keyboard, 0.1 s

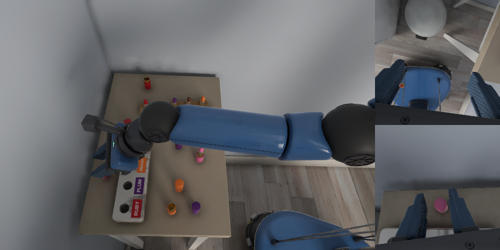R -180 530 204, -66 74 -9, -13 0 99, 34. L 88 482 -70, -8 99 7, -8 -7 99, 94. Camera 612, 4 86 51, 100 -5 0

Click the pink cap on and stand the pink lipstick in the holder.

R> f7
